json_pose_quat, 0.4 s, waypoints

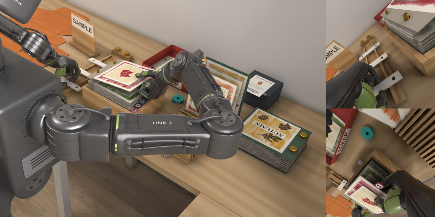R 464 -68 913, 0 99 -16, 0 -16 -99, 1, tips 15 38 124, 24 55 125, 7 55 125, -10 43 56, -22 42 51. L 407 204 792, 0 0 -100, -100 2 0, 8, tips 18 -30 106, 18 -63 108, 7 -44 65, -10 -41 58, -21 -41 52. Base. Camera -381 -716 1632, 66 43 -62, 59 -80 7
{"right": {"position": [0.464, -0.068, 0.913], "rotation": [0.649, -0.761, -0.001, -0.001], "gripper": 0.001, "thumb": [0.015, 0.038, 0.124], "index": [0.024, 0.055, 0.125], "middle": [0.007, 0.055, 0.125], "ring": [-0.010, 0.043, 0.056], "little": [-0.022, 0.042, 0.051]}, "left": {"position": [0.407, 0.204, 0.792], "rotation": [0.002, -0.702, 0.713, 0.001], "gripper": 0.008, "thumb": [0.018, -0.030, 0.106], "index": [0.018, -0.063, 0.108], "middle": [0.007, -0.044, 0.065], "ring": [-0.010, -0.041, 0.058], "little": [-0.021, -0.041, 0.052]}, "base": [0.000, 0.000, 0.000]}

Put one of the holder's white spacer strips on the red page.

{"right": {"position": [0.466, -0.069, 0.913], "rotation": [0.615, -0.789, -0.005, 0.001], "gripper": 0.000, "thumb": [0.015, 0.037, 0.124], "index": [0.024, 0.054, 0.125], "middle": [0.007, 0.054, 0.125], "ring": [-0.010, 0.043, 0.055], "little": [-0.021, 0.041, 0.051]}, "left": {"position": [0.408, 0.204, 0.793], "gripper": 0.000, "thumb": [0.017, -0.034, 0.105], "index": [0.019, -0.056, 0.104], "middle": [0.007, -0.045, 0.062], "ring": [-0.010, -0.042, 0.057], "little": [-0.021, -0.042, 0.051]}}
